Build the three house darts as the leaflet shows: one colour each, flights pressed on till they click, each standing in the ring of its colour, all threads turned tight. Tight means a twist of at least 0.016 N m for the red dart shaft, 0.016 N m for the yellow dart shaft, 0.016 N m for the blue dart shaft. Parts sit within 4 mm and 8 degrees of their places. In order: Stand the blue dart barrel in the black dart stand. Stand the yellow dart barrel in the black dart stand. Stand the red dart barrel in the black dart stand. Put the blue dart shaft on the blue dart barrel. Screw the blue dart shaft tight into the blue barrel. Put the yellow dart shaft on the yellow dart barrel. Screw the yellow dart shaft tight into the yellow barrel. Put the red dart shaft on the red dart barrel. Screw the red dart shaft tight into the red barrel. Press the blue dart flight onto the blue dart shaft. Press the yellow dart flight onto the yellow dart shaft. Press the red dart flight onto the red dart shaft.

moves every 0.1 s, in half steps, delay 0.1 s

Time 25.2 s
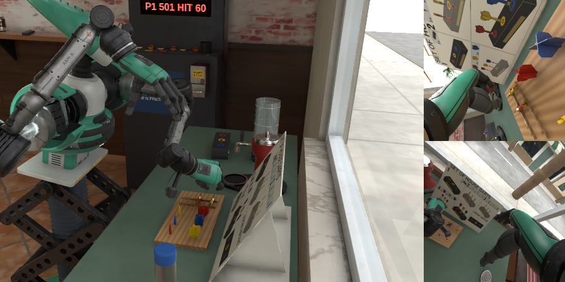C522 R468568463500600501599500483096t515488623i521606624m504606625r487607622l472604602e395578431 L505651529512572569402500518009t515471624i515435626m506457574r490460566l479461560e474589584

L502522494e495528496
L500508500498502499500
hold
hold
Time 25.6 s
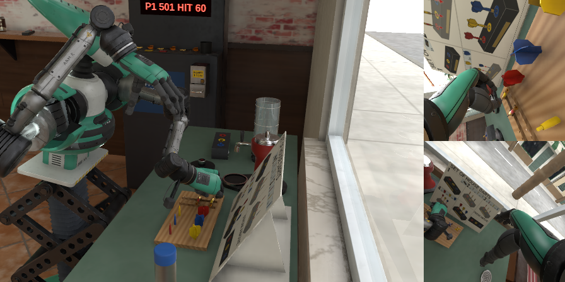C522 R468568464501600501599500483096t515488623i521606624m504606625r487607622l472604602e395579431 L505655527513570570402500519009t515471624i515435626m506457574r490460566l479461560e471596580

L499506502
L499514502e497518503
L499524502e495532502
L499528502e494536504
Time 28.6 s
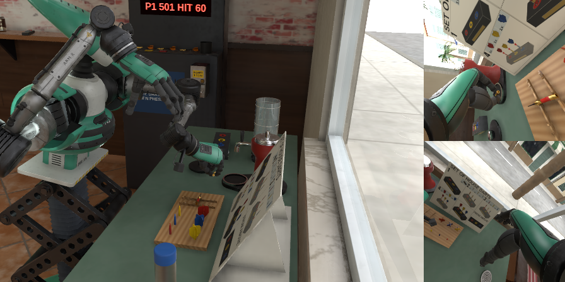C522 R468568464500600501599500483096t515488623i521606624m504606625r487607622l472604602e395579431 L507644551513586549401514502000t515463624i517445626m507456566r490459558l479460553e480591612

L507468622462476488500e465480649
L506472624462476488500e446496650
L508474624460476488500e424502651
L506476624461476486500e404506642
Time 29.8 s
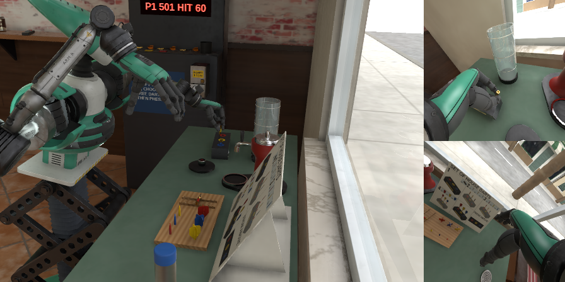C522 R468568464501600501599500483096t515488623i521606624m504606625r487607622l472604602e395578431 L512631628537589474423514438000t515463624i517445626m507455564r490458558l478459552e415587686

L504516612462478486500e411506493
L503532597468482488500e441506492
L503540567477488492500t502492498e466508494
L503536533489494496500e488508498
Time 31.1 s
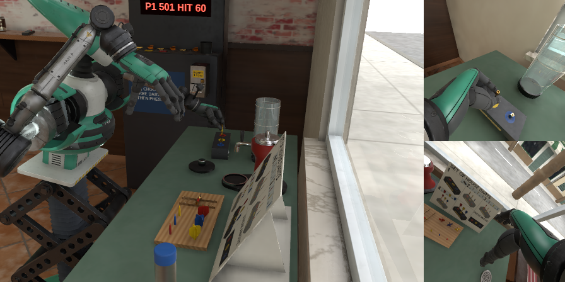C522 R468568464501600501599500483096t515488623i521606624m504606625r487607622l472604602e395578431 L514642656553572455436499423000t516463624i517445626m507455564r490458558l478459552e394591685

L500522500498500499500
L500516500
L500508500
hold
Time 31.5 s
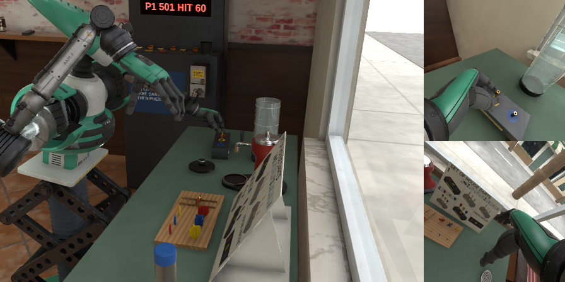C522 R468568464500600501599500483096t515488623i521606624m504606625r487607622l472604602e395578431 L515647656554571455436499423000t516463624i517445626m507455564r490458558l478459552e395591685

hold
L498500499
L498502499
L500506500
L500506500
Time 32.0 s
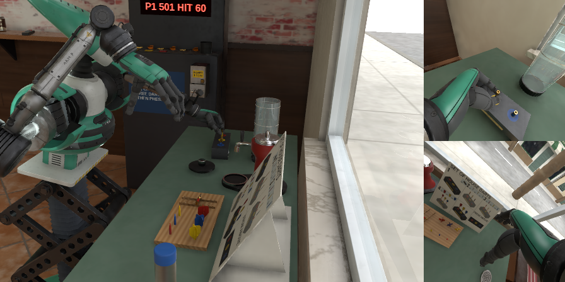C522 R468568464501600501599500483096t515488623i521606624m504606625r487607622l472604602e395578431 L514648656554571455436499423000t516463624i517445626m507455564r490458558l478459552e395591685

L500506500
hold
hold
hold
L500510500
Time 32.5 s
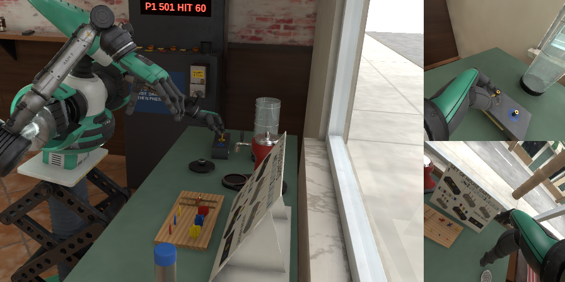C522 R468568464500600501599500483096t515488623i521606624m504606625r487607622l472604602e395578431 L515649656554571455436499423000t516463624i517445626m507455564r490458558l478459552e396592685

L498518499
L500520500
L499520502
hold
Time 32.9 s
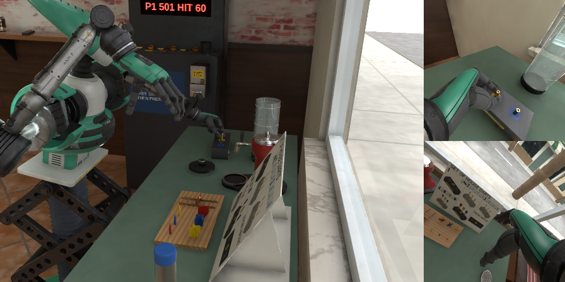C522 R468568464501600501599500483096t515488623i521606624m504606625r487607622l472604602e395578431 L515652656554571455436499423000t516463624i517445626m507455564r490458558l478459552e397592685

L500502500t502491498i500508498
hold
hold
L500504500t501494498i501506498
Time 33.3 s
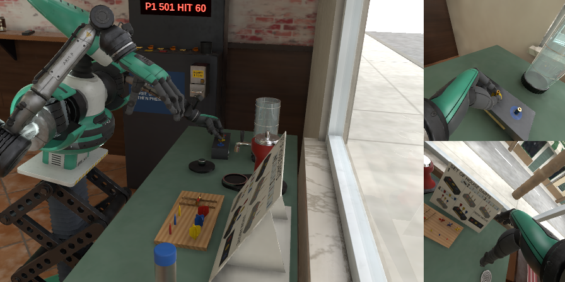C522 R468568464501600501599500483096t515488623i521606624m504606625r487607622l472604602e395578431 L515653656554571455436499423000t516463625i516445626m507455564r490458558l478459552e397592685

Lt500498499i500502499
Lt500501500i500499500
L500502500t500501500i500498500
L500486500t500502500i500497500
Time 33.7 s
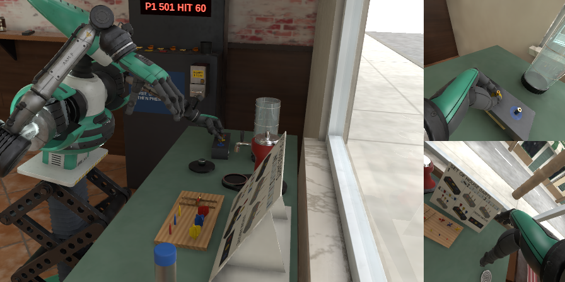C522 R468568464501600501599500483096t515488623i521606624m504606625r487607622l472604602e395578431 L515653656554571455436499423000t516465625i516445626m507455564r490458558l478459552e397593685

L499468496502500501500t500502500i500496500
L497454473509504503500t500505500i499493500m500500502r500500501l500500501
L492454446519510507500t499506500i499492500m500502504r500502503
L489466413530518511500t499504499i499495499m500501503r500501506l500502505
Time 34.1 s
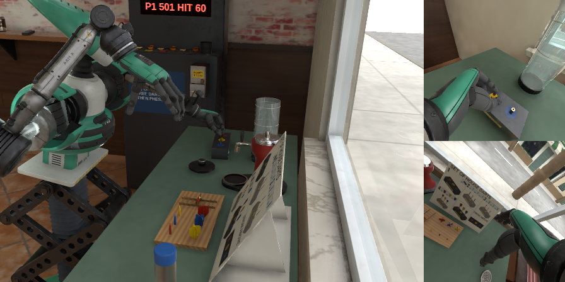C522 R468568464501600501599500483096t515488623i521606624m504606625r487607622l472604602e395579431 L514646652552574457435501424006t516468625i516439626m507455565r490458558l478459553e396591685

L486480386538522514500m500502505
L484490373541524515500r500500504l500500503
L484496373543524516500m500501504l501500502
L484500373543524516500r500500502
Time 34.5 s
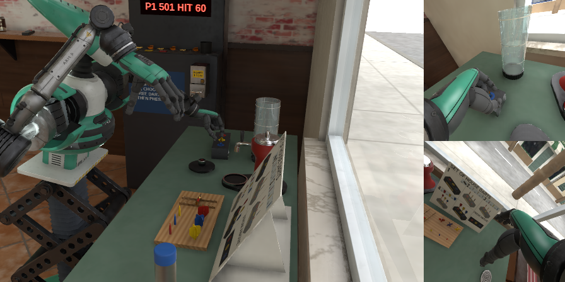C522 R468568464501600501599500483096t515488623i521606624m504606625r487607622l472604602e395578431 L510643628537589474423514438009t515471624i515436625m507458571r490460564l478460557e410589686

L483504371541524515500m500500502l500500502e664494451
L482506372541524515500m500499502l500500502e670486423
L482506372543524516500
L482508372543524516500
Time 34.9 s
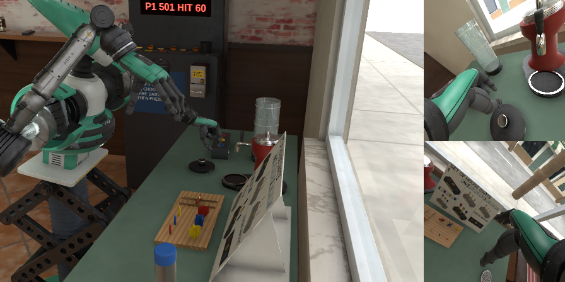C522 R468568464500600501599500483096t515488623i521606624m504606625r487607622l472604602e395579431 L506644602524597499412522459009t515471624i515436625m507458573r490460565l479461559e444587676

L481510370543524516500
L481512370543524518500e605494340
L479512369541526517500e578478331
L479514371541526515500e552462321
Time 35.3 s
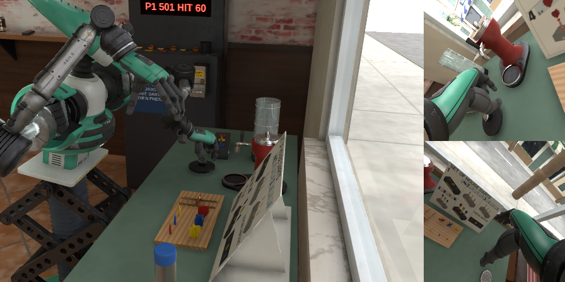C522 R468568464500600501599500483096t515488623i521606624m504606625r487607622l472604602e395578431 L502646575514595527404520482009t515471624i515436625m507457574r490460566l479461560e473586645

L479516371541524515500e528478323
L480516372541524515500e506500332
R500500500 L478520373541526515500e487520347
L480518384536524513500e475544368
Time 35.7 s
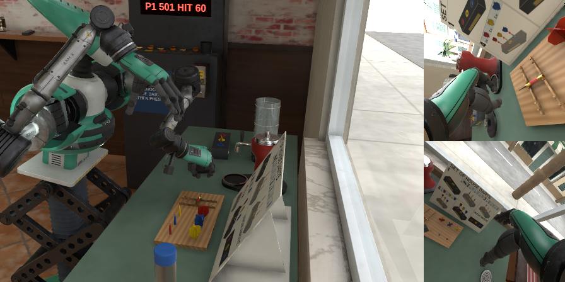C522 R468568463500600501599500483096t515488623i521606624m504606625r487607622l472604602e395578431 L497650548511583555401510505010t515471624i515436625m507457574r490460566l479461560e480582606

L483518400530520511500e469560397
L488522434521514507500e473560435
L495522466509508503500e481546470
L498516489502504501500e493524491
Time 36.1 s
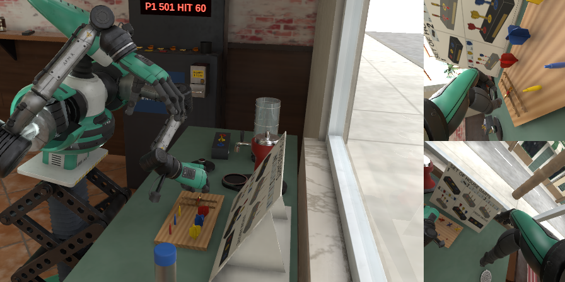C522 R468568463501600501599500483096t515488623i521606624m504606625r487607622l472604602e395579431 L494653530512571570402500517010t515471624i515436625m507457574r490460566l479461560e473593583

Le500508500
hold
hold
L502506501
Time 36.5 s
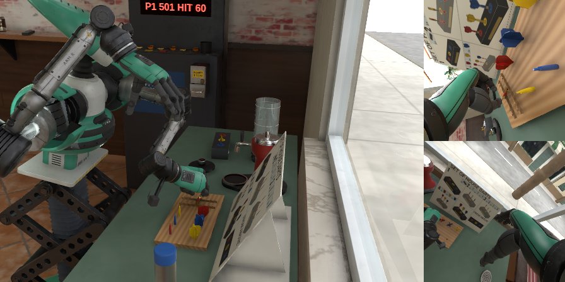C522 R468568464500600501599500483096t515488623i521606624m504606625r487607622l472604602e395579431 L494655529513571570402500519010t515471624i515436625m507457574r490460566l479461560e472596581

L500514500e497520503
L499522502e496534505
L499526502e494538504
L500524500e495530502
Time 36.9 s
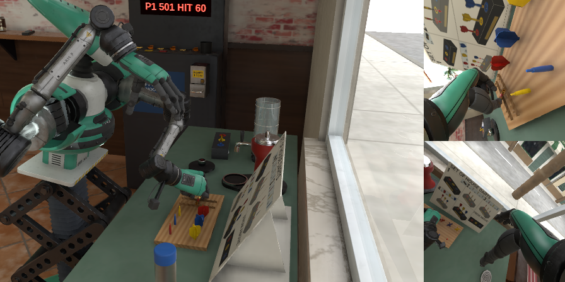C522 R468568464501600501599500483096t515488623i521606624m504606625r487607622l472604602e395578431 L494658530513571570402500518010t515471624i515436625m507457574r490460566l479461560e472600582

L500516500e496520501
L500508500
L500502500
hold
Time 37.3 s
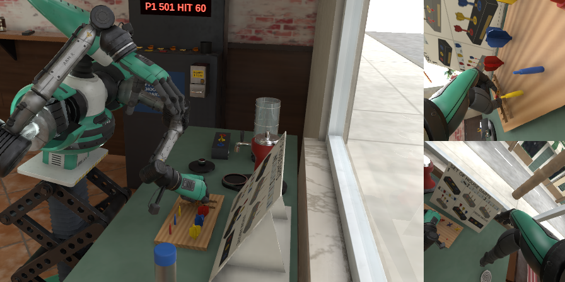C522 R468568464501600501599500483096t515488623i521606624m504606625r487607622l472604602e395578431 L494662529513571570402500519010t515471624i515436625m507457574r490460566l479461560e471605582

hold
Lt500498500i500501500
Lt500496500i500504500
hold
Lt499497500i500504500
Lt500497500i501504500
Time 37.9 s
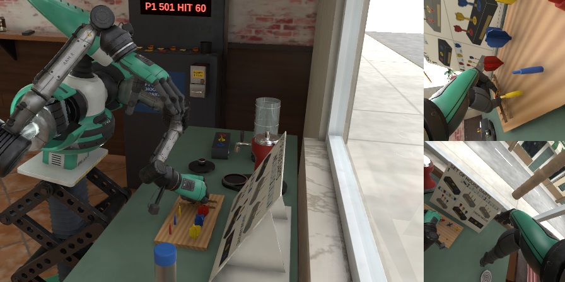C522 R468568464500600501599500483096t515488623i521606624m504606625r487607622l472604602e395578431 L494662529513571570402500519004t515467624i515439625m507457574r490460566l479461560e471605582

Lt500497500i501504500
Lt500497500i500504500
Lt500497500i500504500
Lt500497500i500504500
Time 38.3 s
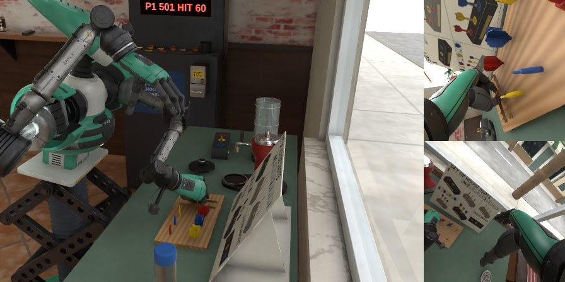C522 R468568464500600501599500483096t515488623i521606624m504606625r487607622l472604602e395578431 L494662529513571570402500519000t515465624i516443625m507457574r490460566l479461560e471605582

Lt500499500i500502500
Lt500495498i501505498m500499499r500500499l500500498
Lt501494498i501506497m500500497r500500497
L499498502t501492498i502508498l501500497
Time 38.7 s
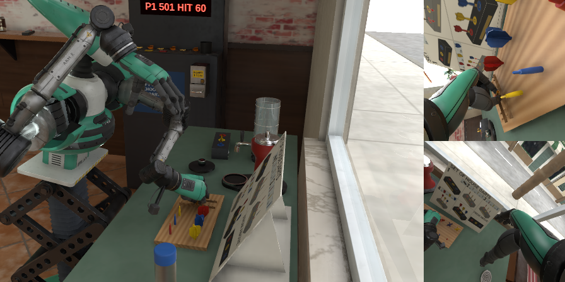C522 R468568464500600501599500483096t515488623i521606624m504606625r487607622l472604602e395578431 L494662529513571570402500519000t515464624i516445625m507457573r490460565l479461559e471605582

L499486502i501507498m500500497r500500497e504486501
L501472504498498499500m500500497r500500497l501499498e509468503
L504456525492494497500m500500497l500500498e521448525
L508444550485492495500m500500497r499500497l500500498e530436551
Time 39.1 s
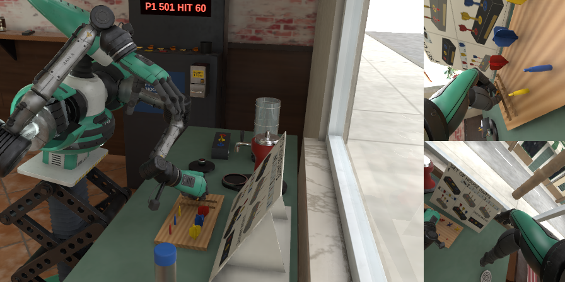C522 R468568463500600501599500483096t515488623i521606624m504606625r487607622l472604602e395578431 L494658530513572569402501518000t515463624i516445626m507457569r491460561l479460556e472601583

L513434575478486490500e534428582
L517428595472482488500m500500497r500499498l500499498e530428606
L517428606470480489500e518414619
L515430612470478489500e503422627
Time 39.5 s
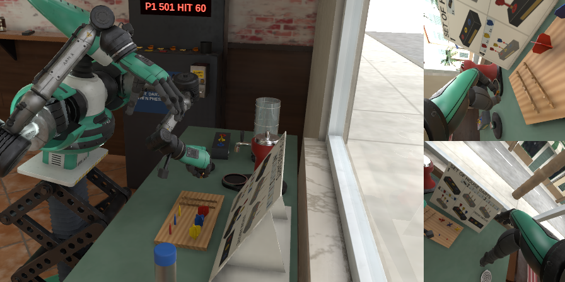C522 R468568463500600501599500483096t515488623i521606624m504606625r487607622l472604602e395578431 L496646544513580558401510509000t515463624i516445626m507456566r490460559l479460554e479587600

L516434614468476488500m500499499r499499499l500499499e488448638
L518436615467476486500
L517440617467478486500
L517444619467478486500
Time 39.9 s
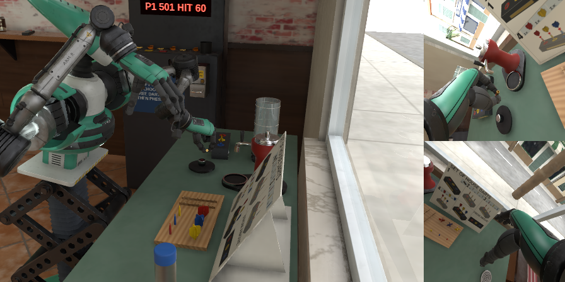C522 R468568463501600501599500483096t515488623i521606624m504606625r487607622l472604602e395578431 L500630571514592535403520487000t515463624i516445626m507456565r490458558l478459553e477574630

L517448619467476486500e421500642
L517450619467476486500e402506635
L516454621467476486500
L516458621467478486500
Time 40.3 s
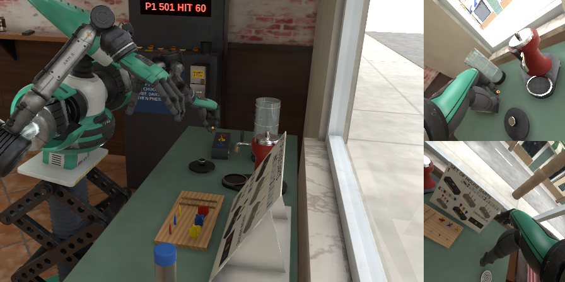C522 R468568464500600501599500483096t515488623i521606624m504606625r487607622l472604602e395579431 L504619596520597513409523465000t515463624i516445626m507456564r490458558l478459552e460575662

L515462622465478485500
L515468624465476485500
L516474627465474485500
L516482627463476485500
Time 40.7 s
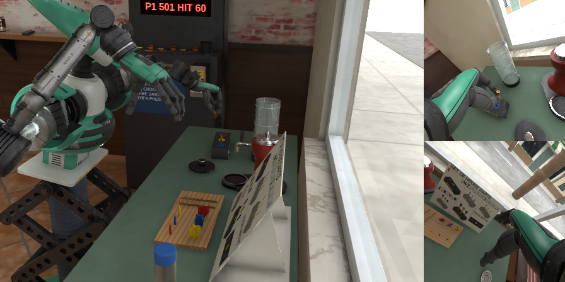C522 R468568464501600501599500483096t515488623i521606624m504606625r487607622l472604602e395579431 L508612622530595490419520444000t515463624i516445626m507456564r490458558l478459552e431584682

L516492627463476485500e376544513
Re500498500 L514502626464476483500e394546498
L515520622463476485500e411538493
L514538615465478485500e426530488
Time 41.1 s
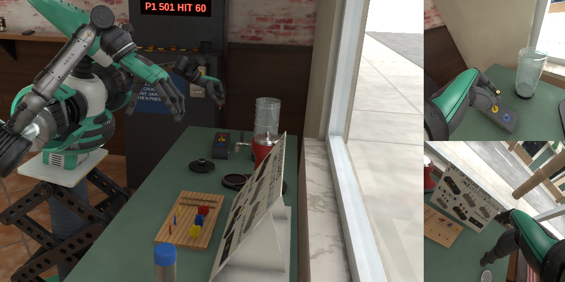C522 R468567464501600501599500483096t515488623i521606624m504606625r487607622l472604602e396579431 L512611649544585471433510427000t515463624i516445626m507456564r490458558l478459552e404593686

L511570600471480487500e443524488
L509588580476484489500e457518489
L506598553486488493500e473514492
L502592529491494495500e487508495
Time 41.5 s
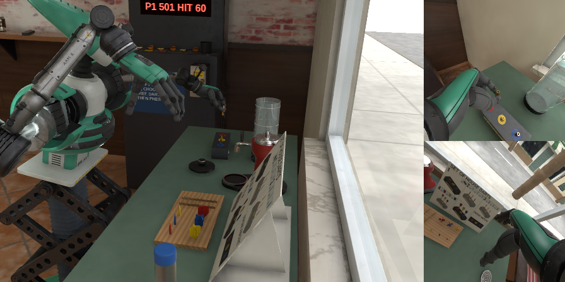C522 R468568464501600501599500483096t515488623i521606624m504606625r487607622l472604602e395579431 L515626669556573461444499417000t515463624i516445626m507456564r490458558l478459552e391599684

L500576511496498499500e501506498
L499552502e503508499
L499526497e500504500
hold
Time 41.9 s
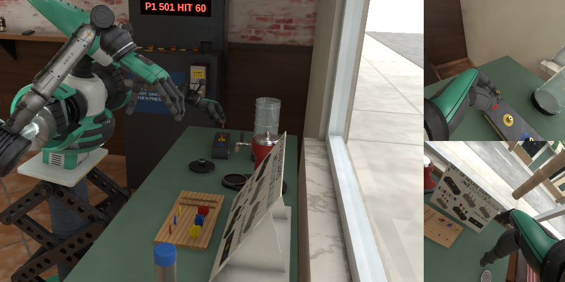C522 R468568464501600501599500483096t515488623i521606624m504606625r487607622l472604602e395578431 L516640671557571460445497417000t515463624i516445626m507456564r490458558l478459552e390600683

hold
hold
L500506500501500498500
L501512498502500494500
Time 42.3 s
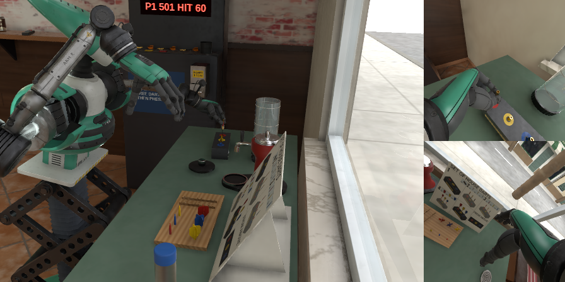C522 R468568464500600501599500483096t515488623i521606624m504606625r487607622l472604602e395578431 L516641671558571460445498417000t515463624i516445626m507456564r490458558l478459552e390600683

L501520498
L501524498501500496500
L500524500
L499518502
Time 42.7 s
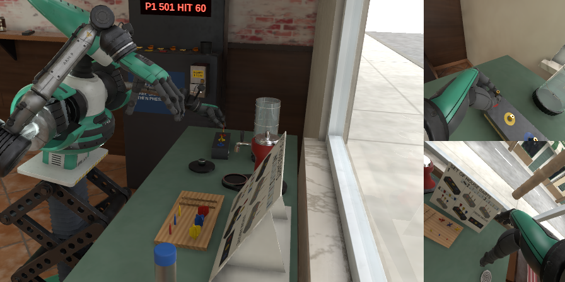C522 R468568464501600501599500483096t515488623i521606624m504606625r487607622l472604602e395578431 L516646670560570461445501417000t515463624i516445626m507456564r490458558l478459552e390602683

hold
L498502499
hold
hold
L500500500
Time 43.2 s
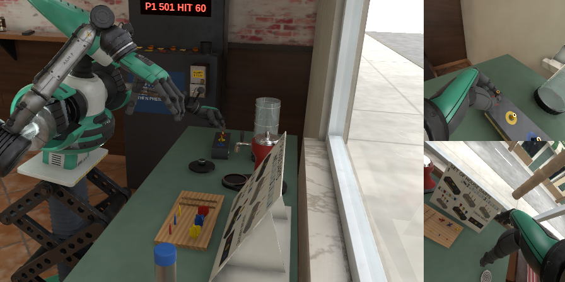C522 R468568464501600501599500483096t515488623i521606624m504606625r487607622l472604602e395578431 L516647670560570461445501417000t515463624i516445626m507456564r490458558l478459552e390602683

L500502500
L500504500
L500506500
L500506500
L500504500
